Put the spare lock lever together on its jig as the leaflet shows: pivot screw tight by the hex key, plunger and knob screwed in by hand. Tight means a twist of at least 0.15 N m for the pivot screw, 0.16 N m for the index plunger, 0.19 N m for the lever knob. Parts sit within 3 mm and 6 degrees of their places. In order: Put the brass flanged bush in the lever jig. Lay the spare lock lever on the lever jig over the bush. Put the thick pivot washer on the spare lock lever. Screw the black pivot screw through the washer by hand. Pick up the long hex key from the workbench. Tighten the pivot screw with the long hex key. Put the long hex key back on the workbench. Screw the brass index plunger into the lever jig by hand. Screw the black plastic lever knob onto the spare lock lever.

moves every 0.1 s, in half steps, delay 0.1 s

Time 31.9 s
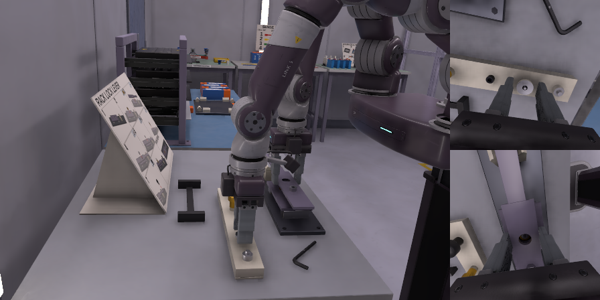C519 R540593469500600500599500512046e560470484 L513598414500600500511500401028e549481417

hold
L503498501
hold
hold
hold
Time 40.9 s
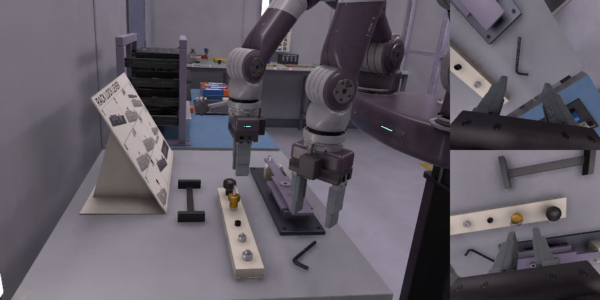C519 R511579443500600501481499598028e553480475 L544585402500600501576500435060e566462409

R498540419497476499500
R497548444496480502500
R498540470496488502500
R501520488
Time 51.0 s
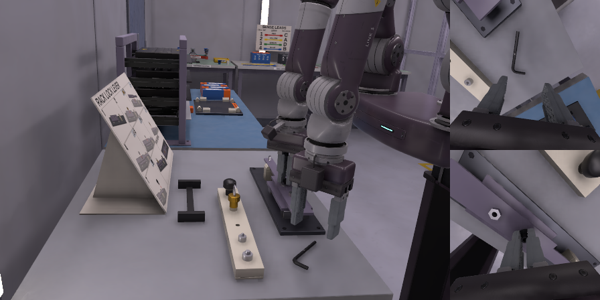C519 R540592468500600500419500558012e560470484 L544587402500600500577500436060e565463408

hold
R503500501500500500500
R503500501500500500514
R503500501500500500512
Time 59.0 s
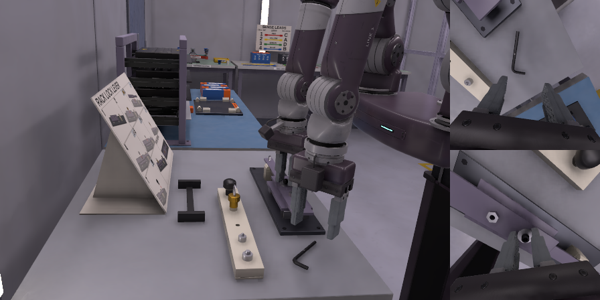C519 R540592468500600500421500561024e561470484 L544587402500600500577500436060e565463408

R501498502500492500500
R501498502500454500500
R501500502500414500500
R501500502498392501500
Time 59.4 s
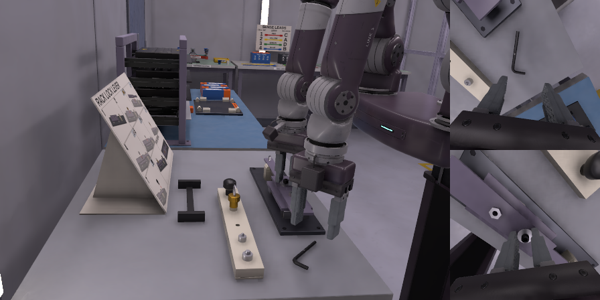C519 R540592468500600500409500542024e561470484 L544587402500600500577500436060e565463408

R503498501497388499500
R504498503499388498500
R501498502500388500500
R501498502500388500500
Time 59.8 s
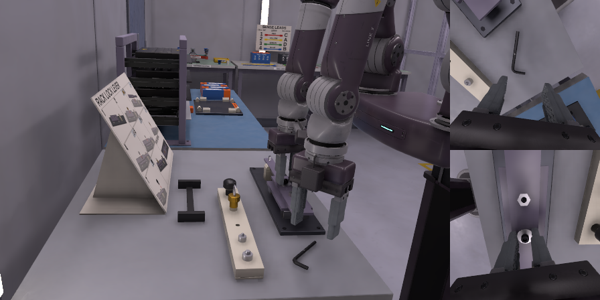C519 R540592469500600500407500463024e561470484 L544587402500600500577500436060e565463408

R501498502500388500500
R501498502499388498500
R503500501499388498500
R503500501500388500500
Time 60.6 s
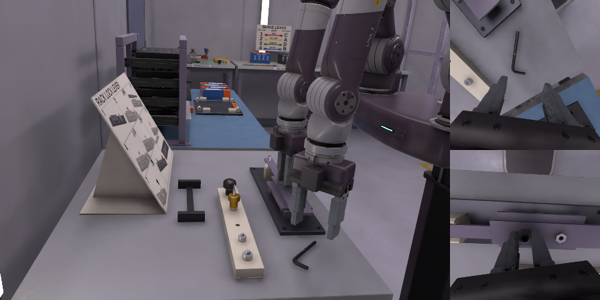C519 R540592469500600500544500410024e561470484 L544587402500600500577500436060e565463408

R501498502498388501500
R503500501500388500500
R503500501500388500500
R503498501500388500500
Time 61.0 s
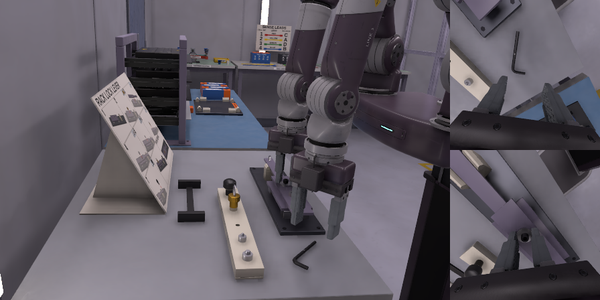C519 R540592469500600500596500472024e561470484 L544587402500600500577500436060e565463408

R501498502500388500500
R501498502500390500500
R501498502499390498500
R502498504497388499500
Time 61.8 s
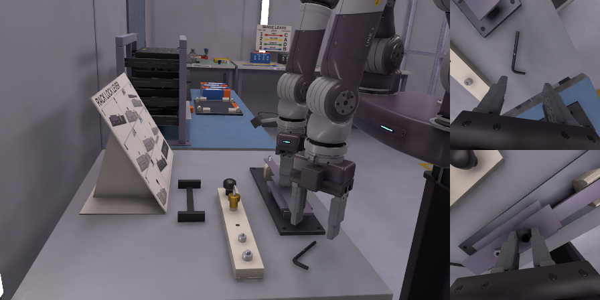C519 R540592468500600500511500599024e561470484 L544587402500600500577500436060e565463408

R501498502500396500500
R501498502500434500500
hold
R503498501498496501500
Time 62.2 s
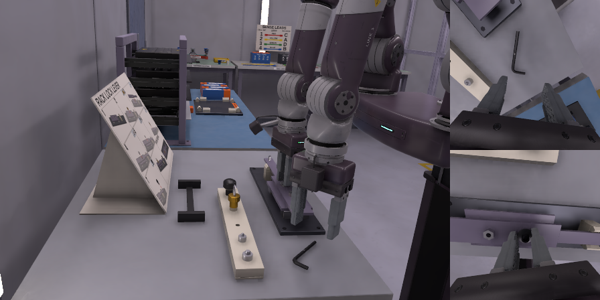C519 R540592469500600501462499592024e561470484 L544587402500600500577500436060e565463408

R504498503498500501476
hold
hold
hold
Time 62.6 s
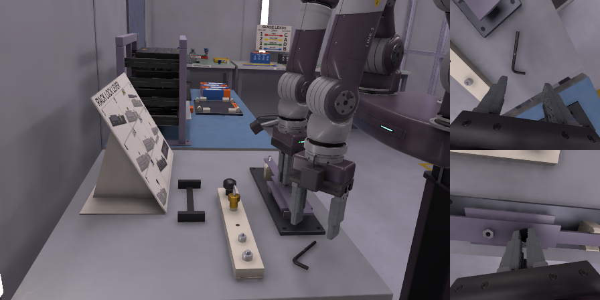C519 R540592469499600500461500592012e561470484 L544587402500600500577500436060e565463408

R503500501500508500500
R503500501500546500500
R503500501500588500500
R503500501500608500500
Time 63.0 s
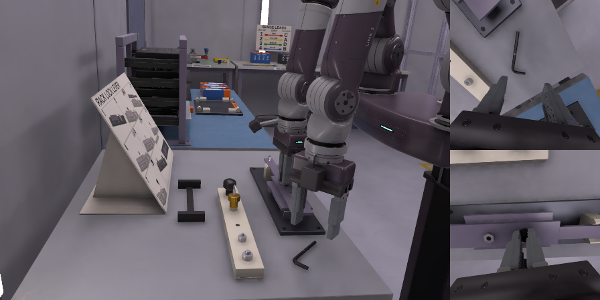C519 R540592469499600500483500599012e561470484 L544587402500600500577500436060e565463408

R503500501500612500500
R503500501500612500500
R502500499500612500500
R502500499500612500500
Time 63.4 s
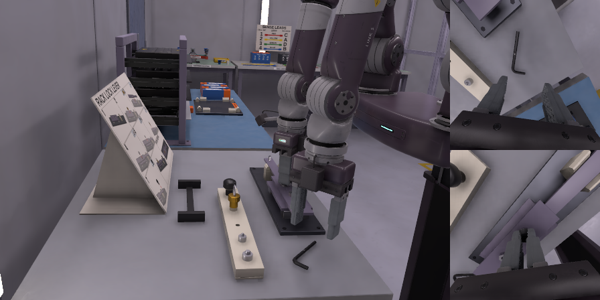C519 R540592469499600500560500580012e561470484 L544587402500600500577500436060e565463408

R502500499500614500500
R502500499500614500500
R502500499500612500500
R502500499500612500500
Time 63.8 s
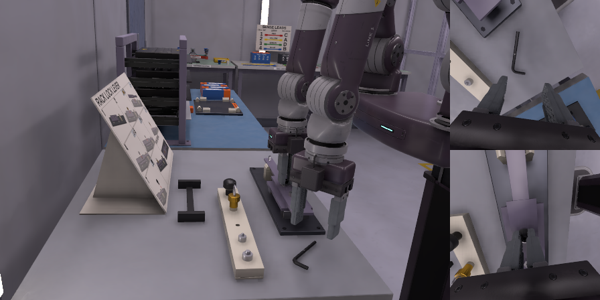C519 R540592469500600500600500510012e561470484 L544587402500600500577500436060e565463408

R502500499500612500500
R502500499500612500500
R502500499500612500500
R502500499500612500500
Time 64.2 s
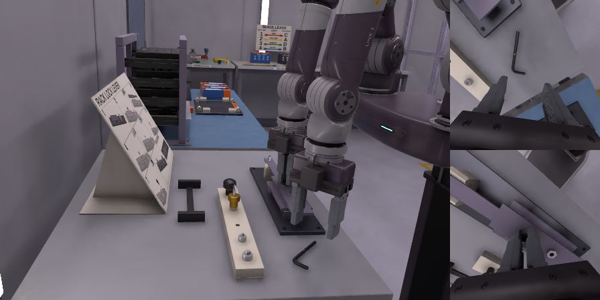C519 R540592469500600500575500434012e561470484 L544587402500600500577500436060e565463408

R502500499500612500500
R500500500500612500500
R500500500501612502500
R500500500501612502500
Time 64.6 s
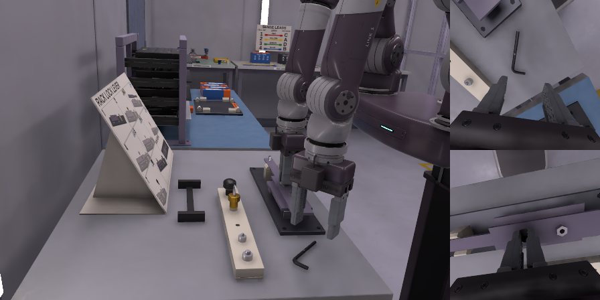C519 R540592469500600501492501400012e561471484 L544587402500600500577500436060e565463408

R502500499499612503500
R502500499498612501500
R502500499498612501500
R502500499501612502500
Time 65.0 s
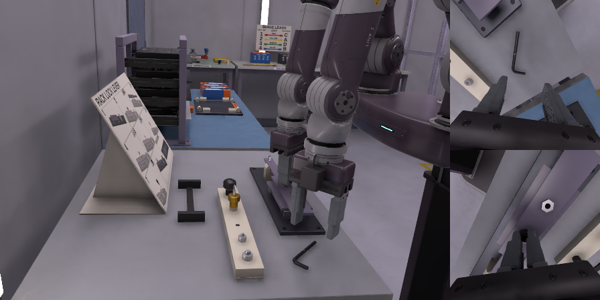C519 R540593469500600500428500430012e561471484 L544587402500600500577500436060e565463408

R500500500501612502500
R500500500500612500500
R502500499500612500500
R502500499501612502500
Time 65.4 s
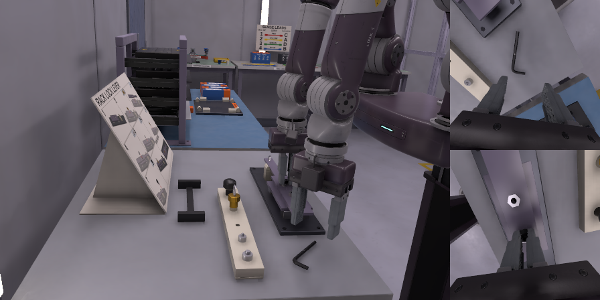C519 R540593469500600500400500506012e561471484 L544586402500600500577500436060e565463408

R503500501501604502500
R503500501499566503500
hold
R503498501500504500500
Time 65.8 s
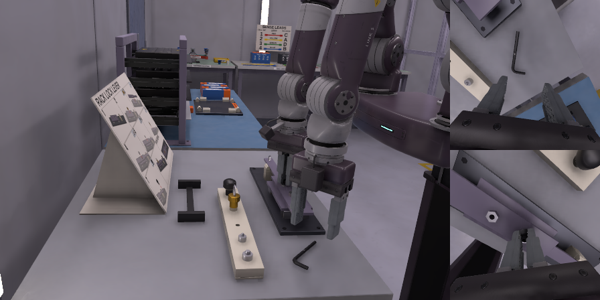C519 R540593469499600500421500561012e561471484 L544587402500600500577500436060e565463408

hold
hold
R503498501500498500514
R503498501500498500512
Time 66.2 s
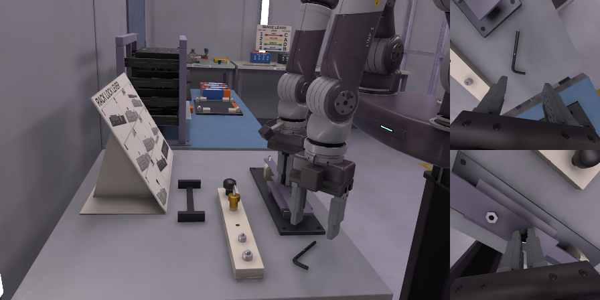C519 R540593469500600500421500562022e561471484 L544587402500600500577500436060e565463408

hold
R500500500
R501500502500492500500
R501498502500454500500
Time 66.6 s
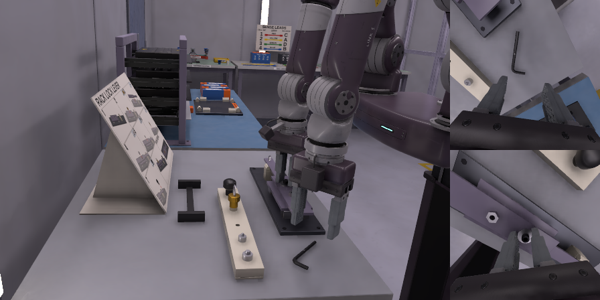C519 R540593468500600500421500561024e561471484 L544587402500600500577500436060e565463408

R501498502499414498500
R501498502497392499500
R501500502497388499500
R503498501500388500500
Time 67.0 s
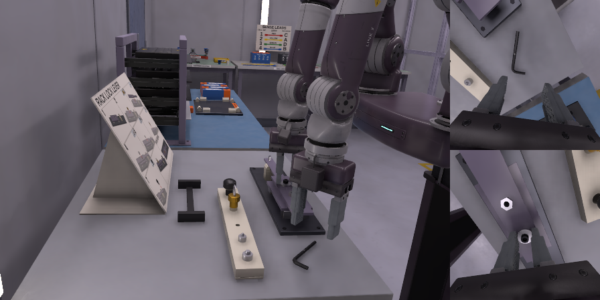C519 R540593469500600500400500493024e561471484 L544587402500600500577500436060e565463408

R503498501500388500500
R501498502500388500500
R502500504499388498500
R501500502499388498500
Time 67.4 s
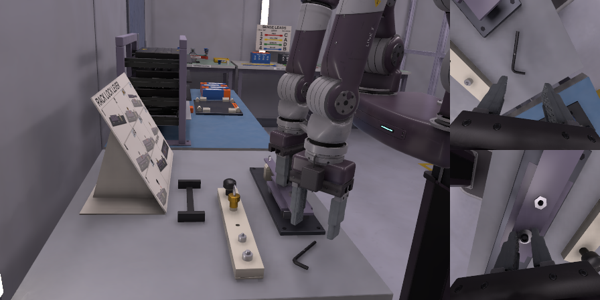C519 R540593469500600500430500429024e561471484 L544587402500600500577500436060e565463408

R501498502497388499500
R503498501498388501500
R503498501500388500500
R501498502500388500500
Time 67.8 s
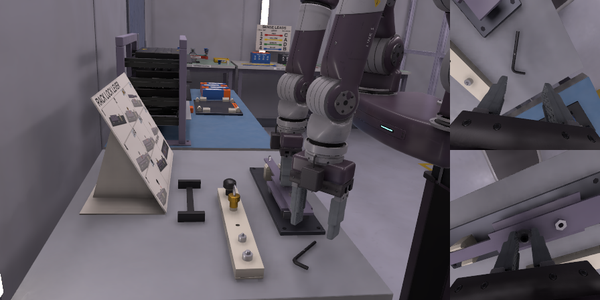C519 R540593469500600500505500400024e561471484 L544587402500600500577500436060e565463408

R501498502500388500500
R501500502500388500500
R503500501500388500500
R503498501499388498500
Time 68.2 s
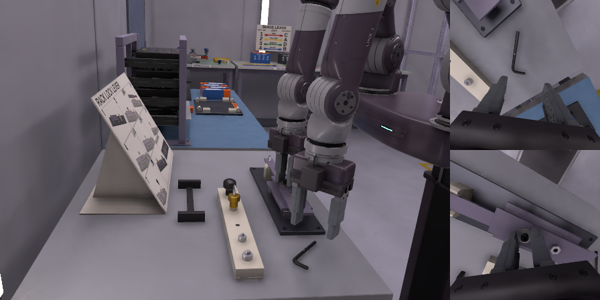C519 R540593468500600500577500436024e561471484 L544587402500600500577500436060e565463408

R502498504499388498500
R501498502500388500500
R501498502498390501500
R501498502498390501500
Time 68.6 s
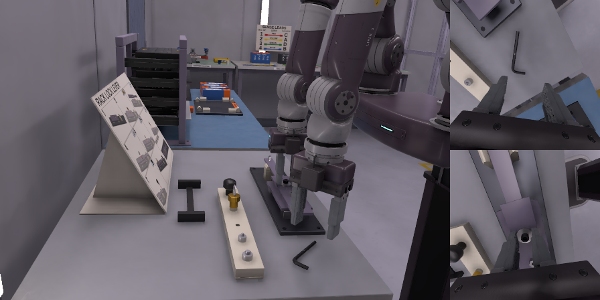C519 R540593468500600500599500513024e561471484 L544587402500600500577500436060e565463408

R502498504500388500500
R503498501500388500500
R503500501500388500500
R501500502500388500500
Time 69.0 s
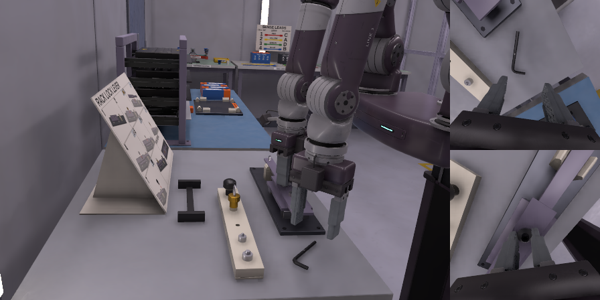C519 R540593468500600500558500581024e561471484 L544587402500600500577500436060e565463408

R501498502497388499500
R501498502497388499500
R501498502500396500500
R503498501500434500500
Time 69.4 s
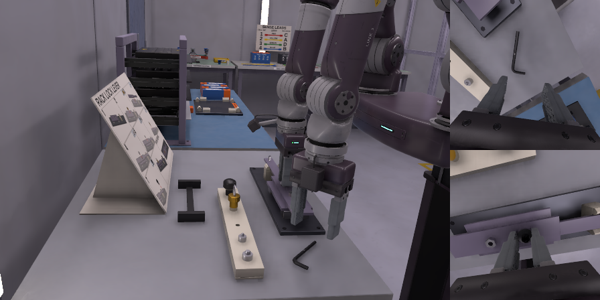C519 R540593469500600500480500598024e561471484 L544587402500600500577500436060e565463408

R503498501
hold
R501500502500500500476
hold
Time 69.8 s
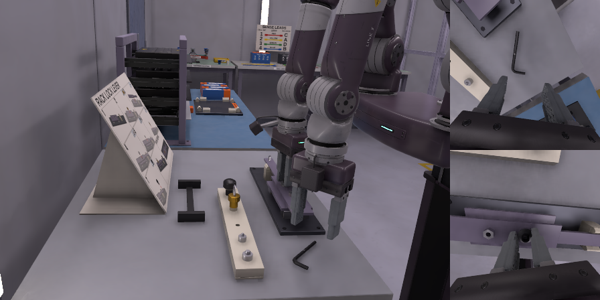C519 R540593469500600500462500592024e561471484 L544587402500600500577500436060e565463408

hold
R503498501
R503498501498508501500
R503498501500546500500
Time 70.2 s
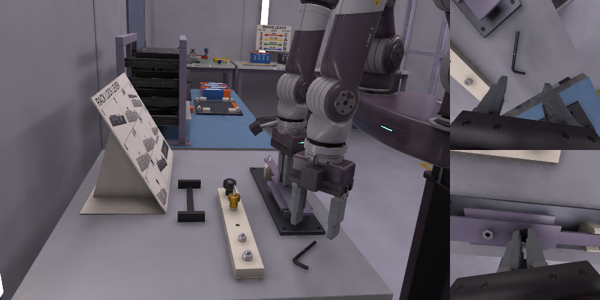C519 R540593469500600500463500593012e561471484 L544587402500600500577500436060e565463408

R503498501500588500500
R503498501501608502500
R503498501501612502500
R503498501500612500500
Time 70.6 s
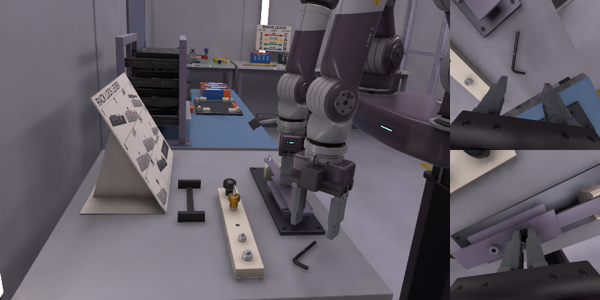C519 R540593469499600500523500597012e561471484 L544587402500600500577500436060e565463408

R502498499500612500500
R502498499500612500500
R502498499500612500500
R502498499500612500500
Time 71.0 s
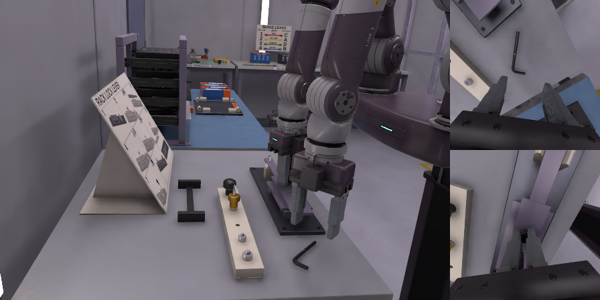C519 R540593469500600500587500549012e561471484 L544586402500600500577500436060e565463408

R502498499500612500500
R502498499500612500500
R502498499500612500500
R502498499500612500500
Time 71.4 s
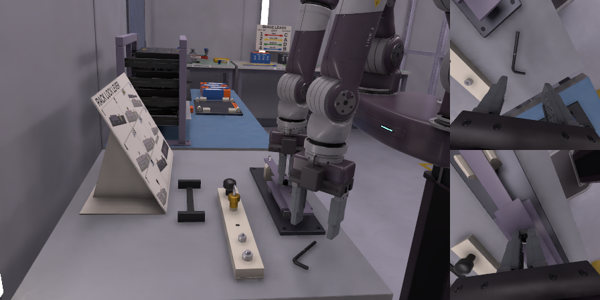C519 R540593469500600500595500469012e561471484 L544587402500600500577500436060e565463408

R502498499500610500500
R500498500501612502500
R500498500501612502500
R500498500500612500500
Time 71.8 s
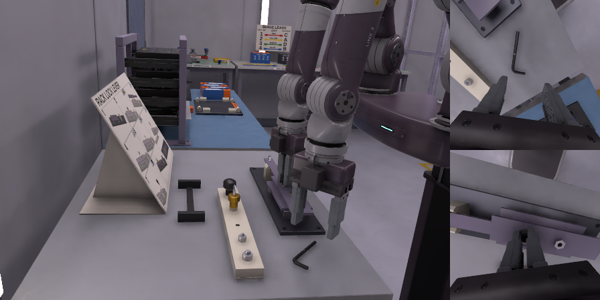C519 R540593469500600501542501409012e561471484 L544587402500600500577500436060e565463408

R500498500498612501500
R500498500501612502500
R500498500501610502500
R500498500499612503500
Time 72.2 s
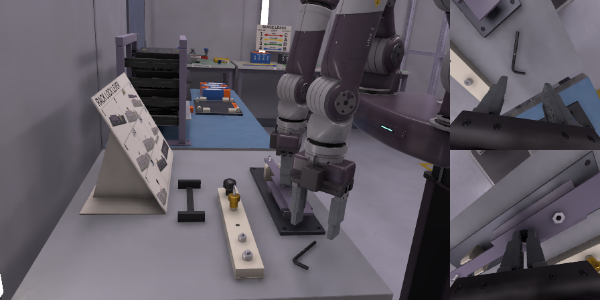C519 R540593469500600501462501408012e560471484 L544587402500600500577500436060e565463408

R500498500499612503500
R500498500500612500500
R501498502500612500500
R501498502501612502500
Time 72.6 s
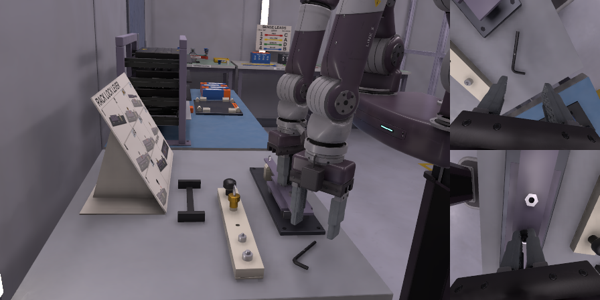C519 R540593469501600500403501475012e560471484 L544587402500600500577500436060e565463408

R501498502501610502500
R501498502501610502500
R501498502501604502500
R503498501501566502500
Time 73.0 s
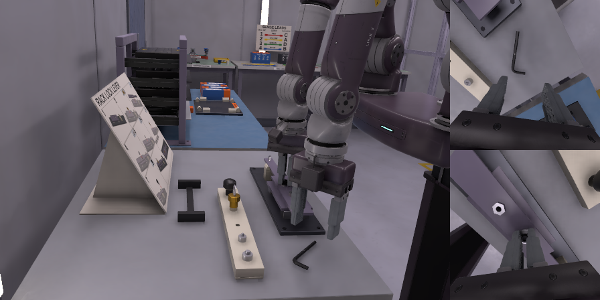C519 R540593469500600500410500544012e560471484 L544587402500600500577500436060e565463408

R503498501500526500500
hold
hold
hold
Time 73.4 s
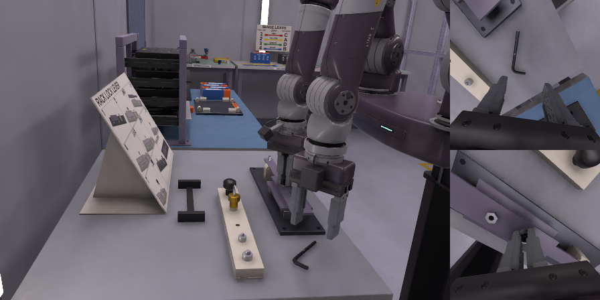C519 R540593469500600500421500562012e560471484 L544587402500600500577500436060e565463408

hold
R503498501500498500514 L500516522
R503496501500498500512 L497532544
R501480502 L496536551
R501460502 L496532546
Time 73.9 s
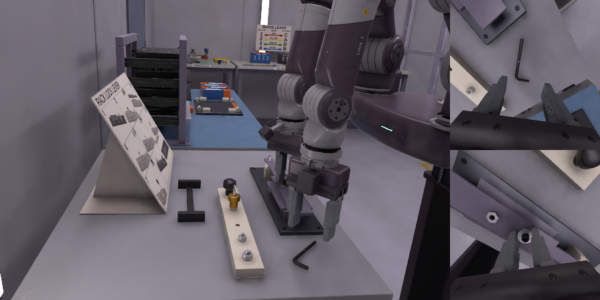C519 R540592469500600500421500561024e561471484 L544591407500600500577500436060e562466411

R498440501500490500500 L499518530
R496424502500480500500
R486408503500472500500
R475400503500466500500
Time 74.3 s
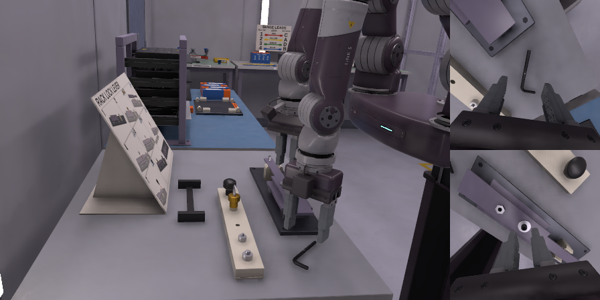C519 R539579469500600500415500553024e566462488 L543595412500600500577500436060e559469415

R457402508500464500500
R441408511501464497500
R433412513501464497500
R433414513500466500500
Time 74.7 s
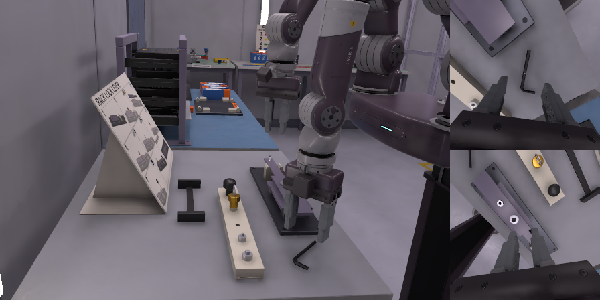C519 R529558471500600500405500530024e571453496 L543595412500600500577500436060e559469415

R443426510500470500500
R457442508500470500500
R476468505501444502500
R491488504501412502500
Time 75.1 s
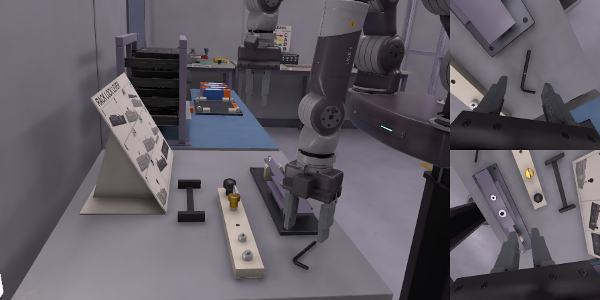C519 R518544473500600499400500505024e570450500 L543595412500600500577500436060e559469415

R501498502500396500500
R503500501500392500500
R503500501500392500500
R501498502500392500500
